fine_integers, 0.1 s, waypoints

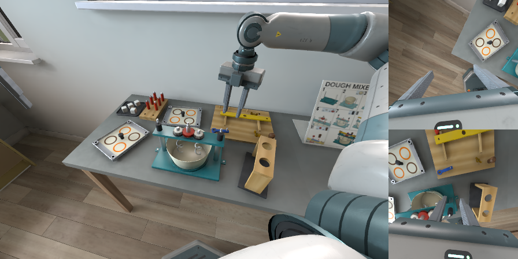R 484 -329 238, 0 1 -100, -82 -57 0, 41. L 679 387 312, 0 0 -100, 0 -100 0, 128. Base. Head -22 44. Camera 131 -31 568, 67 -27 -70, -37 -93 0
48418,-32880,23805,-27795,14454,113,4141,67862,38664,31187,31415,20,-26,12800,0,0,0,-3838,7667

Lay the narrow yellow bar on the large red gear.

52597,-39314,22057,-25585,18255,-10,4794,67858,38628,31206,31417,20,-13,12800,-5,2,11,-3813,7669
